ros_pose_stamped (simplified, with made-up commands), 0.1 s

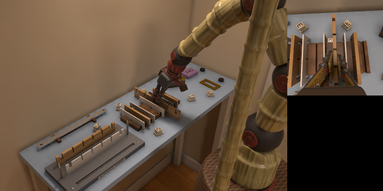R 531 101 62, 37 14 -92, 36 -93 0, 10. Camera -440 662 834, 74 -37 -56, -44 -90 2
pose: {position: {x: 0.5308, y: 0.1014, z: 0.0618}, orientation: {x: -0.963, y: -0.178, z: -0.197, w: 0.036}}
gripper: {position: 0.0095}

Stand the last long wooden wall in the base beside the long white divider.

pose: {position: {x: 0.5309, y: 0.1013, z: 0.0651}, orientation: {x: -0.963, y: -0.178, z: -0.198, w: 0.036}}
gripper: {position: 0.0000}
